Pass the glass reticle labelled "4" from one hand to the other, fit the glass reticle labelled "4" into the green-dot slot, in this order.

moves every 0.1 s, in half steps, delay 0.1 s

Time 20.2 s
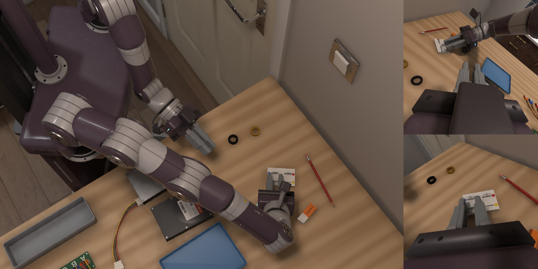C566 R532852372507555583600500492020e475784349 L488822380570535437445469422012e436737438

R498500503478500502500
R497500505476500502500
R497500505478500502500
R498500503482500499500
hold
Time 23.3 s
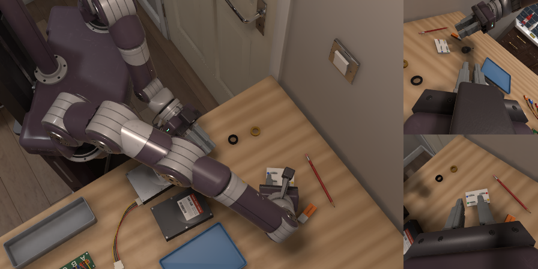C566 R531833364506571570600500491030e473759349 L488822380570535437445469422012e436737438

hold
hold
hold
hold
hold
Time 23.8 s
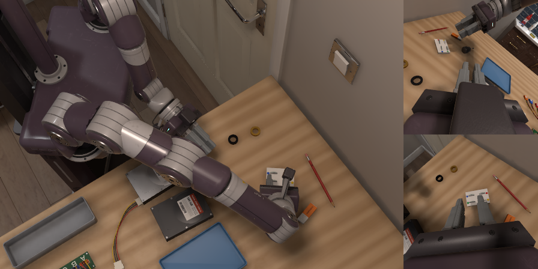C566 R531833364506571570600500492030e473759349 L488822380570535437445469422012e436737438

hold
hold
hold
hold
hold
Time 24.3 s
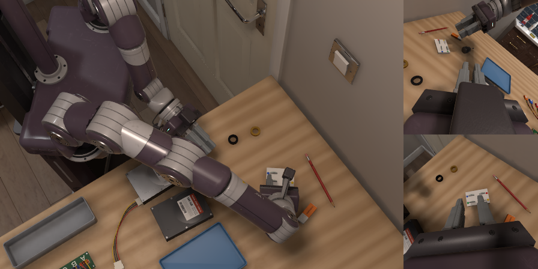C566 R531833364506571570600500492030e473759349 L488822380570535437445469422012e436737438

done
